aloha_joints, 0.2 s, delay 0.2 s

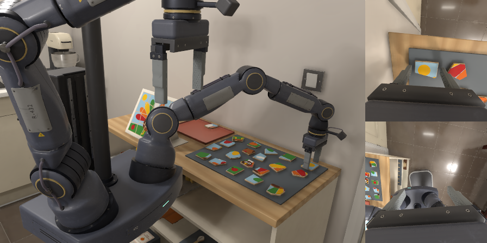R joints -24 11 17 67 -20 115 34, 354 -129 453, 0 0 -100, 0 -100 0, 110. L joints 34 52 -13 47 -5 68 -54, 505 600 28, -1 0 -100, -25 -97 0, 75. Torso joints 534. Base. Camera 644 -570 587, -51 79 -35, 84 55 2
[0.599, 0.913, -0.224, 0.818, -0.094, 1.194, -0.943, 0.68, -0.425, 0.190, 0.288, 1.168, -0.349, 2.004, 0.601, 1.00, 0.534, 0.000, 0.000, 0.000]

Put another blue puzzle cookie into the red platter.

[0.602, 0.914, -0.222, 0.829, -0.094, 1.179, -0.948, 0.51, -0.425, 0.190, 0.288, 1.168, -0.349, 2.004, 0.601, 1.00, 0.534, 0.000, 0.000, 0.000]
